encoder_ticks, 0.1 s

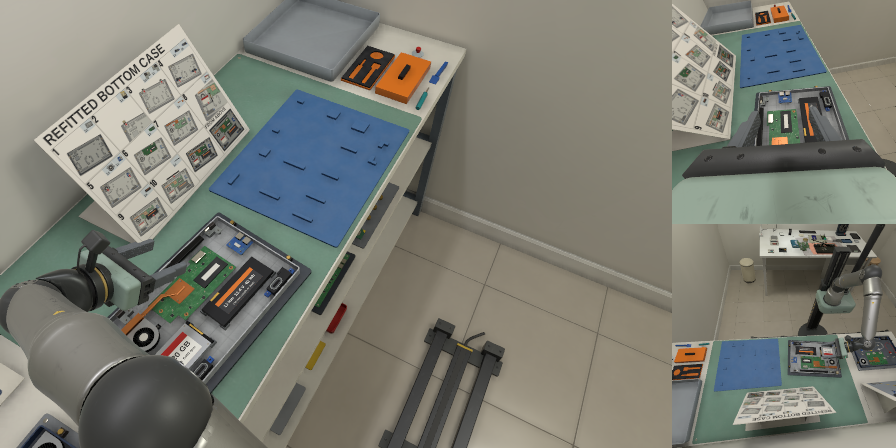R joints 5 40 -2 86 -62 71 -59, 601 -250 181, -9 -84 -54, -99 11 0, 70. Torso joints 518. Base. Camera 137 -13 891, 27 -51 -82, -88 -48 1
2105,2502,2027,3031,1346,2852,1382,70,518,0,0,2048

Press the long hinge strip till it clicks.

2086,2434,2025,3133,1346,2852,1419,70,518,0,0,2048
